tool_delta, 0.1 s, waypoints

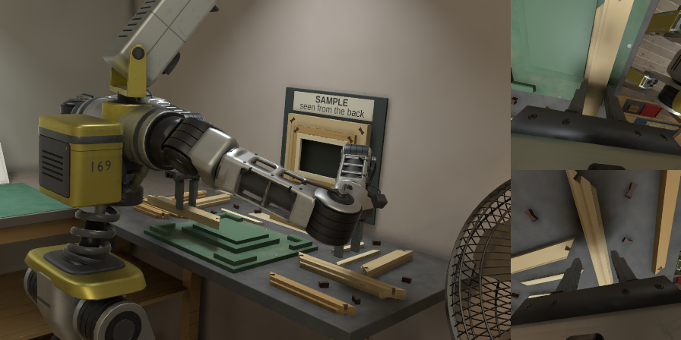R 235 405 1259, 0 100 0, -70 0 -71, 54. L -156 383 1483, 0 100 1, -71 0 -71, 31. Base. Camera 1339, 1 19 98, 100 -7 0

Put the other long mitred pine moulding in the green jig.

R500500500500500499500 L583516514500501501469 B500500500
